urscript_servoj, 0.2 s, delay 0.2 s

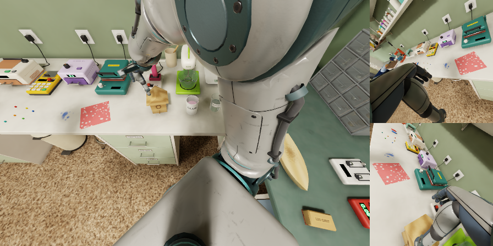R joints 169 -12 -6 115 41 -24 -22, 548 -191 935, 0 0 -100, 100 0 0, 93, tips 15 -10 122, 21 103 119, 4 105 123, -13 105 119, -28 101 98. L joints 161 51 36 104 86 73 -160, 552 241 1029, 0 0 -100, -100 -1 0, 82, tips 15 1 122, 21 -95 121, 4 -96 123, -13 -96 120, -28 -96 101. Torso joints 663. Camera 100 -46 1305, 40 -36 -84, -67 -74 0
servoj([2.9532, -0.2028, -0.0964, 2.0015, 0.7150, -0.4257, -0.3811]) # right
rq_move(0) # right
set_thumb([0.015, -0.010, 0.122]) # right
set_index([0.021, 0.103, 0.119]) # right
set_middle([0.004, 0.105, 0.123]) # right
set_ring([-0.013, 0.105, 0.119]) # right
set_little([-0.028, 0.101, 0.098]) # right
servoj([2.8162, 0.8897, 0.6349, 1.8211, 1.4933, 1.2670, -2.7954]) # left
rq_move(31) # left
set_thumb([0.015, 0.001, 0.122]) # left
set_index([0.021, -0.095, 0.121]) # left
set_middle([0.004, -0.096, 0.123]) # left
set_ring([-0.013, -0.096, 0.120]) # left
set_little([-0.028, -0.096, 0.101]) # left
set_torso([0.663])

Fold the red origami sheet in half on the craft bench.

servoj([2.9526, -0.2028, -0.0954, 2.0023, 0.7152, -0.4238, -0.3818]) # right
servoj([2.5549, 0.6727, 0.7449, 1.6706, 1.4635, 1.1848, -2.5589]) # left
rq_move(120) # left
set_thumb([0.015, -0.013, 0.122]) # left
set_index([0.021, -0.074, 0.123]) # left
set_middle([0.004, -0.079, 0.123]) # left
set_ring([-0.012, -0.080, 0.120]) # left
set_little([-0.028, -0.088, 0.104]) # left
